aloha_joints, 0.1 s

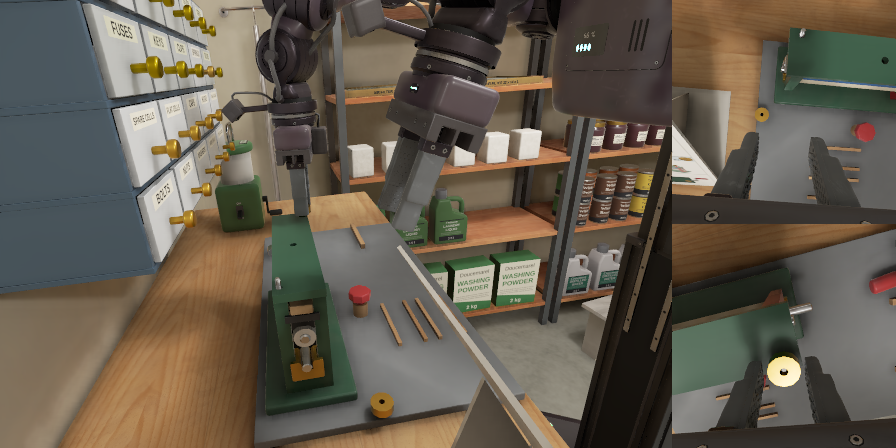R joints 104 9 -113 68 -75 20 158, 573 -56 186, 0 0 -100, -16 -99 0, 33. L joints 113 48 -107 119 -74 -4 -20, 491 168 246, 34 -4 -94, 0 -100 4, 40. Torso joints 842. Base. Camera 596 495 371, -12 -92 -38, -99 16 -7
[1.978, 0.842, -1.860, 2.082, -1.297, -0.073, -0.340, 0.36, 1.814, 0.164, -1.977, 1.187, -1.313, 0.353, 2.750, 0.30, 0.842, 0.000, 0.000, 0.000]

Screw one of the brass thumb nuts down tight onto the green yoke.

[1.977, 0.841, -1.861, 2.078, -1.296, -0.073, -0.343, 0.36, 1.834, 0.151, -2.016, 1.185, -1.285, 0.387, 2.495, 0.35, 0.842, 0.000, 0.000, 0.000]
